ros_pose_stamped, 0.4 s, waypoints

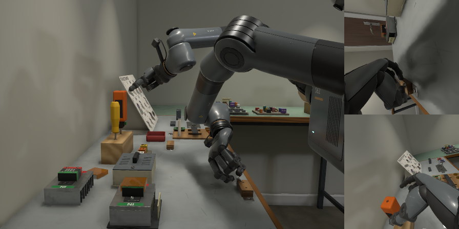R 666 -299 1090, 82 4 -58, 5 -100 0, 54, tips 17 -1 124, 28 94 125, 6 44 75, -13 40 66. L 328 -14 878, -63 41 -65, -55 -84 0, 6, tips 17 -30 107, 25 -62 109, 6 -44 75, -13 -41 66. Base. Camera 413 770 1160, 11 -98 -15, -99 -11 1
right_pose: {position: {x: 0.6656, y: -0.2986, z: 1.0902}, orientation: {x: -0.887, y: -0.023, z: -0.460, w: 0.011}}
right_gripper: {position: 0.0536}
right_thumb: {thumb_x: 0.0167, thumb_y: -0.0014, thumb_z: 0.1238}
right_index: {index_x: 0.0279, index_y: 0.0938, index_z: 0.1252}
right_middle: {middle_x: 0.0056, middle_y: 0.0436, middle_z: 0.0749}
right_ring: {ring_x: -0.0131, ring_y: 0.0400, ring_z: 0.0664}
left_pose: {position: {x: 0.3281, y: -0.0143, z: 0.8784}, orientation: {x: -0.872, y: 0.260, z: 0.398, w: 0.118}}
left_gripper: {position: 0.0058}
left_thumb: {thumb_x: 0.0169, thumb_y: -0.0305, thumb_z: 0.1073}
left_index: {index_x: 0.0253, index_y: -0.0616, index_z: 0.1085}
left_middle: {middle_x: 0.0056, middle_y: -0.0440, middle_z: 0.0748}
left_ring: {ring_x: -0.0131, ring_y: -0.0405, ring_z: 0.0665}
base: {forward: 0.0000, left: 0.0000, turn_left: 0.000}

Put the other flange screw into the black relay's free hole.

right_pose: {position: {x: 0.6652, y: -0.2985, z: 1.0900}, orientation: {x: -0.887, y: -0.025, z: -0.460, w: 0.013}}
right_gripper: {position: 0.0540}
right_thumb: {thumb_x: 0.0167, thumb_y: -0.0024, thumb_z: 0.1238}
right_index: {index_x: 0.0280, index_y: 0.0943, index_z: 0.1250}
right_middle: {middle_x: 0.0056, middle_y: 0.0435, middle_z: 0.0746}
right_ring: {ring_x: -0.0131, ring_y: 0.0407, ring_z: 0.0661}
left_pose: {position: {x: 0.3260, y: -0.0134, z: 0.8745}, orientation: {x: -0.872, y: 0.260, z: 0.398, w: 0.118}}
left_gripper: {position: 0.0048}
left_thumb: {thumb_x: 0.0170, thumb_y: -0.0307, thumb_z: 0.1081}
left_index: {index_x: 0.0254, index_y: -0.0617, index_z: 0.1085}
left_middle: {middle_x: 0.0056, middle_y: -0.0441, middle_z: 0.0745}
left_ring: {ring_x: -0.0133, ring_y: -0.0410, ring_z: 0.0666}
